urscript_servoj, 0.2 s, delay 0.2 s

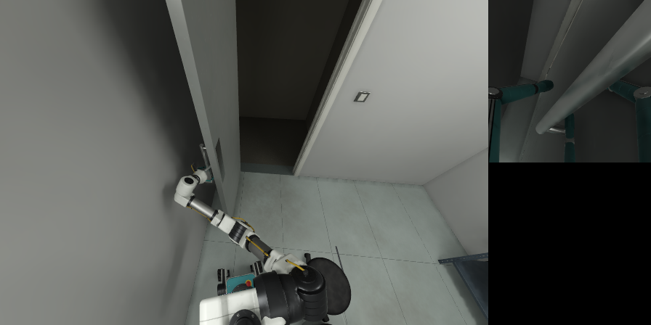R joints 46 -22 -46 65 -36 -95 159, 731 86 1024, 73 -40 -56, -47 -88 1, 57, tips 0 -34 200, 31 18 199, -30 17 200. Torso joints 385. Base. Head -10 52. Camera 69 -13 1903, 60 -11 -79, -17 -99 0
servoj([0.8021, -0.3897, -0.7969, 1.1395, -0.6306, -1.6645, 2.7708])
rq_move(172)
set_thumb([0.000, -0.034, 0.200])
set_index([0.031, 0.018, 0.199])
set_middle([-0.030, 0.017, 0.200])
set_torso([0.385])
set_base([0.000, 0.000, 0.0000])
set_head([-0.1733, 0.9086])

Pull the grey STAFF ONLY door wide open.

servoj([0.7592, -0.4041, -0.8462, 1.2025, -0.6521, -1.7285, 2.7796])
rq_move(173)
set_thumb([0.000, -0.035, 0.200])
set_base([0.000, 0.000, 0.0001])
set_head([-0.1719, 0.9084])
